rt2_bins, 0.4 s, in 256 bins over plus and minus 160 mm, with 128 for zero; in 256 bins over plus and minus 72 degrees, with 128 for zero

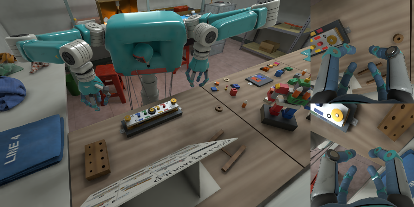R 444 -231 184, 0 1 -100, 8 -100 -1, 36, tips 0 -25 123, 25 0 123, 0 24 123, -25 0 123. L 359 205 184, -1 0 -100, -70 72 0, 37, tips 0 26 123, 25 0 123, 0 -25 123, -25 0 123. Base. Camera 896 -35 576, -73 6 -68, 11 99 -3

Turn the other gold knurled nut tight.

0 128 122 132 128 128 128 181 128 128 128 128 128 128 128 128 128 128 128 128 128 134 132 128 127 130 180 128 128 128 128 128 128 128 128 128 128 128 128 128 128 128
